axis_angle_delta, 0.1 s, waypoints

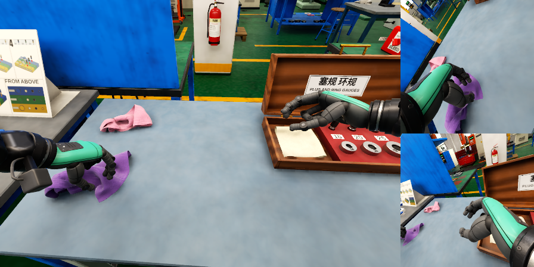R 490 -187 172, -4 84 -54, 100 8 5, 34, tips 15 22 124, 24 71 126, 6 71 125, -10 40 66, -21 39 59. L 361 273 63, -7 5 -100, -87 49 9, 28, tips 15 -26 124, 24 -68 125, 6 -68 125, -10 -40 66, -22 -39 59. Base. Head 4 36. Camera 149 6 443, 72 6 -70, 7 -100 -1

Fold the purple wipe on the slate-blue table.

right position: -0.2 0.5 0.0; rotation: 0.40 0.58 -0.71 3.2; gripper: 3.4; thumb: 0.0 -0.1 0.0; ring: 0.0 0.0 0.0; little: 0.0 0.0 0.0
left position: -0.2 0.1 -0.2; gripper: 2.7; thumb: 0.0 0.0 0.0; index: 0.1 0.0 0.0; middle: 0.0 0.0 0.1; ring: 0.0 0.0 -0.1; little: 0.1 0.0 -0.1
base: 0.0 0.0 0.0
head: -0.3 -0.3
